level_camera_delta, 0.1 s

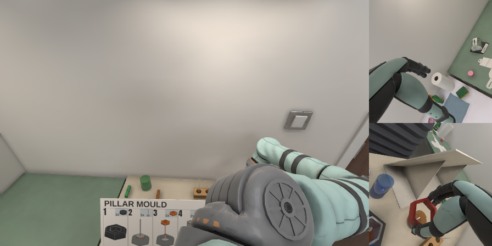R 209 602 419, -1 100 0, -90 -1 -44, 46, tips 14 8 105, 20 67 105, 5 67 105. L -472 189 -399, 0 100 0, 92 0 -39, 81, tips 13 10 103, 18 -89 104, 3 -90 105. Base. Head -67 33. Camera 787, 0 55 83, 100 0 0

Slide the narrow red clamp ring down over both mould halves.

R547501487500500499485t501518498i499492499m500491498 L500500500500500500500 B500500500 E500500
